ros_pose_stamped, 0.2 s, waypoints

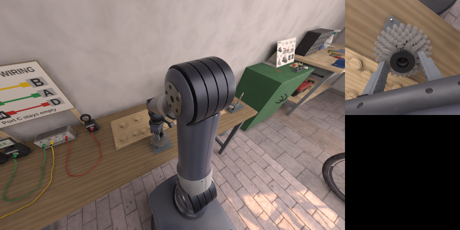R 393 8 122, 0 0 -100, -76 65 0, 56. Base. Camera 12 117 688, 62 -31 -72, -45 -89 0
pose: {position: {x: 0.3934, y: 0.0084, z: 0.1221}, orientation: {x: 0.418, y: -0.909, z: 0.002, w: 0.002}}
gripper: {position: 0.0563}
base: {forward: 0.0000, left: 0.0000, turn_left: 0.000}

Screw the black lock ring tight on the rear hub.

pose: {position: {x: 0.3915, y: 0.0085, z: 0.1419}, orientation: {x: 0.419, y: -0.908, z: 0.001, w: 0.001}}
